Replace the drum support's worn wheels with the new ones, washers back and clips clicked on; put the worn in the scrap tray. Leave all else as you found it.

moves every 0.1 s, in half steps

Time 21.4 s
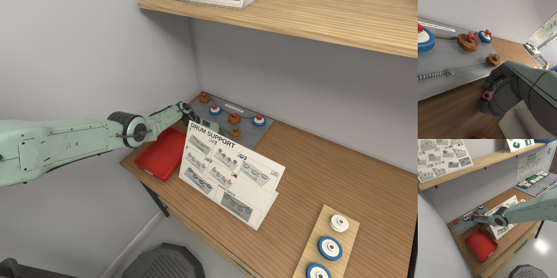C549 R484709427500600500600500492035t520530648i531584650m508585649r487549577e427606357

Rt499496501i500502500m500501501r500500502
R500494500t499491502i501505501r500500504
R500482500
R500472500
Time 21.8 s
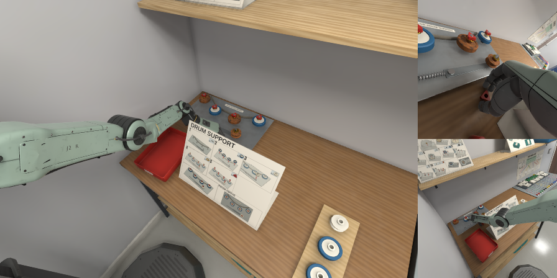C549 R484707427500600500600500492039t519527649i531586650m508586650r487548580e426609354

R500462500
R500454500
R500452500
R500452500
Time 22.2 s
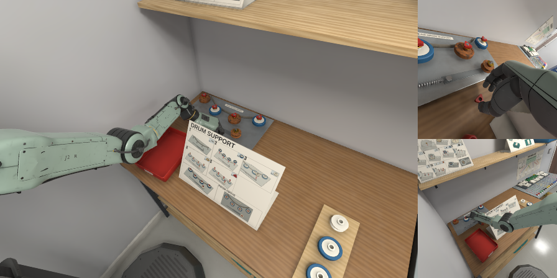C549 R484698427500600501600500492040t519527649i531586650m508586650r487548580e424616348

R500452500
R501450498500498500500
R500444500500492500500
R500444500497488500500
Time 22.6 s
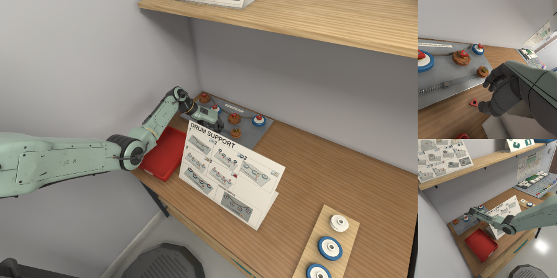C549 R484686427500600501600500495040t519527649i531586650m508586650r487548580e422619344

R500452500497488500500
R500468500500492500500
R500486500500496500500
hold
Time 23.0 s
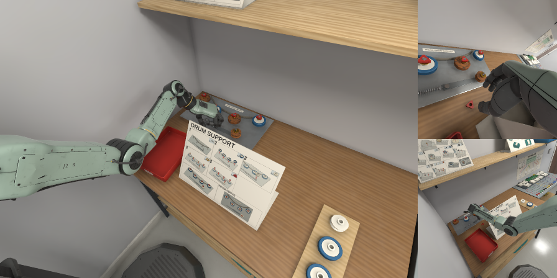C549 R484678427500600500600500502040t519527649i531586650m508586650r487548580e422621342

hold
hold
hold
B501500500
B503500501
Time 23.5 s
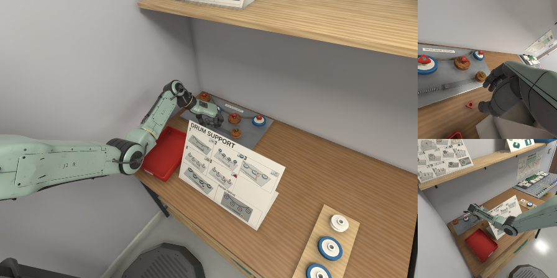C549 R484678428500600500600500502040t519527649i531586650m508586650r487548580e422621342

B504500501
B504500501
B505500501
B506500502
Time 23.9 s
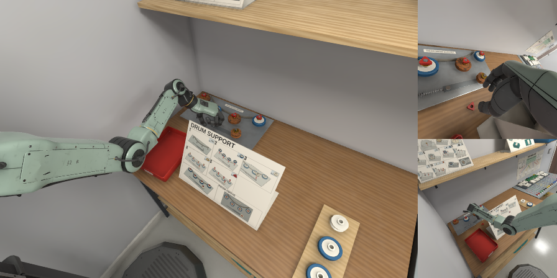C549 R485679430500600500600500502040t519527649i531586650m508586650r487548580e423621344

B507500502
B507500502
B508500502
B509500502
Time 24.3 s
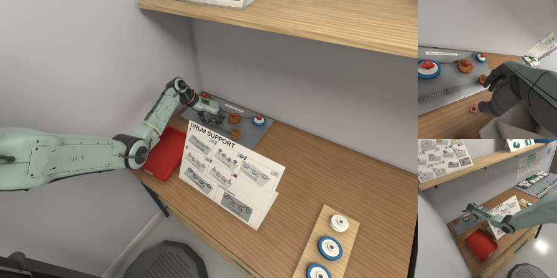C549 R486679433500600500600500503040t519527649i531586650m508586650r487548580e425621347

B509500502
B509500502
B510500502
B510500503
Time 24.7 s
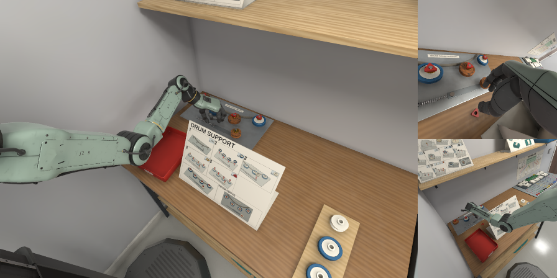C549 R488678436500600500600500503040t519527649i531586650m508586650r487548580e427621350

B510500503
B511500503
B511500502
B510500502
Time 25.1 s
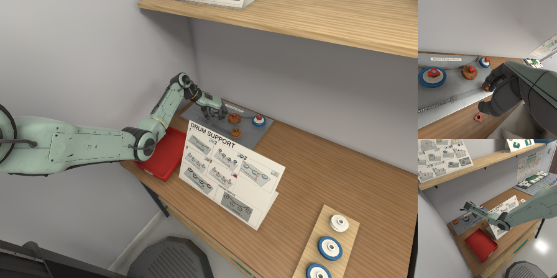C549 R490679441500600500600500504040t519527649i531586650m508586650r487548580e430621354

B510500502
B510500503
B510500503
B510500502
